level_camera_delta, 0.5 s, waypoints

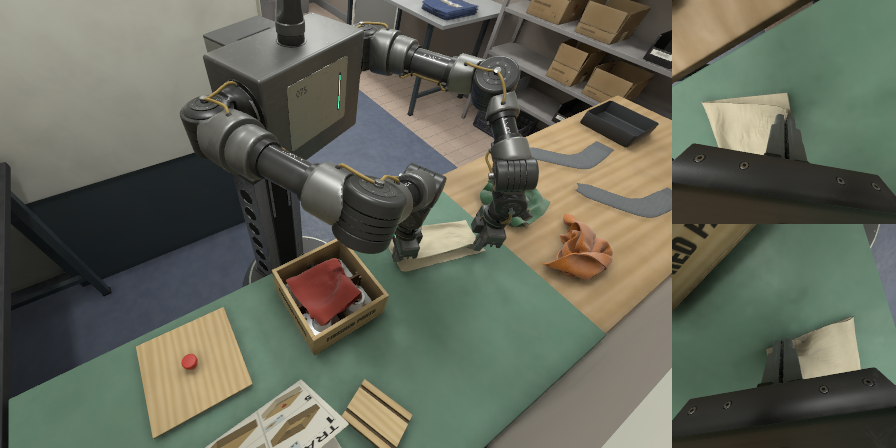R 199 765 521, 0 100 4, -16 -4 99, 2. L 444 766 566, 1 100 4, -11 4 -99, 2. Base. Camera 1639, 3 77 64, 100 -4 0

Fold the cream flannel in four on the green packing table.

R505460526496488500498 L512458543495460500498 B500500500
